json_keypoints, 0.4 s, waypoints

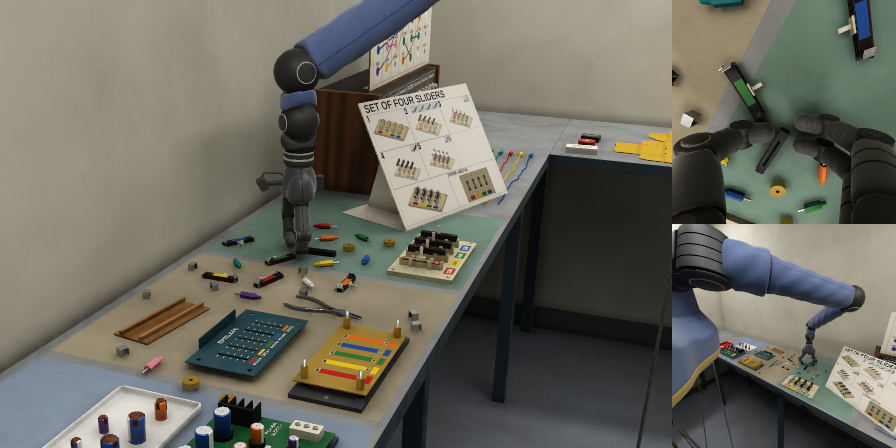R 669 -622 859, 0 1 -100, -2 -100 -1, 22, tips 0 -23 159, 15 22 160, -15 22 160. Base. Camera 902 998 1465, -18 -93 -32, -98 18 2
{"arm": {"points": [669.7, -623.1, 979.1, 669.5, -601.3, 859.2, 668.9, -643.5, 859.0], "thumb": [0.0, -23.0, 158.7], "index": [15.2, 21.6, 160.0], "middle": [-15.2, 21.9, 159.8]}, "base": [0.0, 0.0, 0.000]}

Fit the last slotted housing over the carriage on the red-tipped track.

{"arm": {"points": [669.6, -623.1, 969.5, 669.4, -601.2, 849.6, 668.7, -643.7, 849.4], "thumb": [0.0, -23.1, 158.6], "index": [15.2, 21.2, 159.9], "middle": [-15.2, 22.0, 159.7]}}
